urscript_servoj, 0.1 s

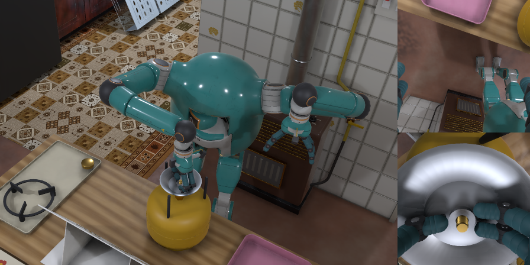R joints 129 44 -84 92 108 -87 30, 488 -10 250, 3 0 -100, 71 70 3, 28, tips 0 -26 129, 12 19 131, -12 19 131. L joints 137 93 -75 104 -58 115 -41, 394 319 417, 0 0 -100, 0 -100 0, 126, tips 0 75 145, 12 -74 147, -12 -74 147. Torso joints 414. Base. Camera 1617 259 1524, -73 -15 -66, -25 96 7
servoj([2.2452, 0.7669, -1.4685, 1.6026, 1.8915, -1.5137, 0.5288]) # right
rq_move(199) # right
set_thumb([0.000, -0.026, 0.129]) # right
set_index([0.012, 0.019, 0.131]) # right
set_middle([-0.012, 0.019, 0.131]) # right
servoj([2.3921, 1.6229, -1.3016, 1.8180, -1.0178, 2.0072, -0.7200]) # left
rq_move(0) # left
set_thumb([0.000, 0.075, 0.145]) # left
set_index([0.012, -0.074, 0.147]) # left
set_middle([-0.012, -0.074, 0.147]) # left
set_torso([0.414])
set_base([0.000, 0.000, 0.0000])

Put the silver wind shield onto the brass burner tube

servoj([2.2519, 0.7678, -1.4636, 1.5974, 1.8978, -1.5228, 0.5261]) # right
set_thumb([0.000, -0.025, 0.129]) # right
